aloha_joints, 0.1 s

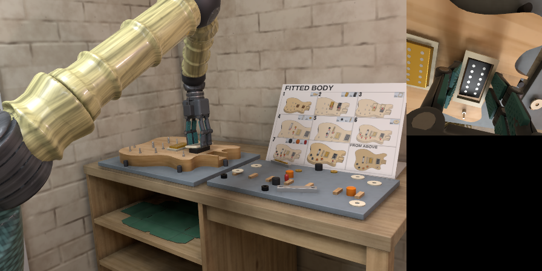R joints 125 16 39 79 -46 -70 48, 857 -113 973, -7 -7 -100, -17 -98 8, 51. Torso joints 571. Camera -277 -815 1257, 84 51 -20, 50 -86 -6
[2.178, 0.286, 0.687, 1.386, -0.804, -1.228, 0.830, 0.46, 0.571]

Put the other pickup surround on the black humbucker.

[2.182, 0.290, 0.684, 1.397, -0.806, -1.222, 0.832, 0.37, 0.571]
